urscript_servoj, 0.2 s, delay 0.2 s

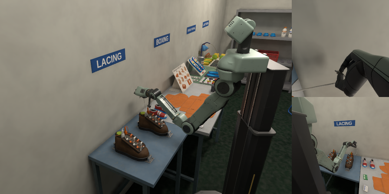R joints 40 24 99 -19 -50 -34, 589 -536 260, 0 -82 -58, 91 -23 33, 0, tips 23 44 129, 25 67 131, 8 54 76, -13 51 67. Torso joints 654. Base. Camera 508 1066 1002, 2 -90 -43, -100 -2 -1
servoj([0.7051, 0.4226, 1.7201, -0.3264, -0.8690, -0.6006])
rq_move(255)
set_thumb([0.023, 0.044, 0.129])
set_index([0.025, 0.067, 0.131])
set_middle([0.008, 0.054, 0.076])
set_ring([-0.013, 0.051, 0.067])
set_torso([0.654])
set_base([0.000, 0.000, 0.0000])

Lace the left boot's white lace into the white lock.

servoj([0.5866, 0.2195, 1.8953, -0.4862, -0.7912, -0.7476])
set_thumb([0.026, 0.071, 0.113])
set_index([0.032, 0.039, 0.107])
set_base([0.000, 0.000, -0.0002])
